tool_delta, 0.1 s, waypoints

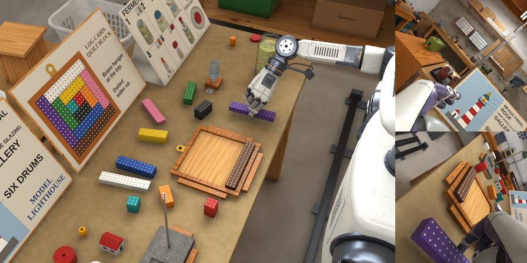R 174 1000 1015, -37 92 9, -36 -6 -93, 13, tips 15 26 124, 16 65 125, 7 43 68, -10 40 60, -21 40 55. L -179 786 236, -30 6 95, 95 3 30, 96, tips 15 12 123, 21 -106 124, 4 -106 125, -13 -107 122, -28 -104 102. Base. Camera 1043, 0 74 68, 100 0 0

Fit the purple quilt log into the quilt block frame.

R477550480499501501487t501515496i502487496m500500497r500501497l500500498 L500500500 B500499500
